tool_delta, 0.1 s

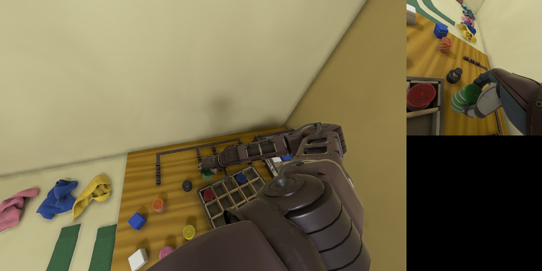R 20 627 274, 0 100 -1, -96 0 27, 38, tips 13 14 105, 19 65 105, 5 63 105, -8 34 54, -18 33 49. Base. Camera 1586, 0 78 63, 100 0 0

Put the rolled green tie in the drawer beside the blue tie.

R470457501501500543498t500501500i500499500m500500500r500500500l500500500
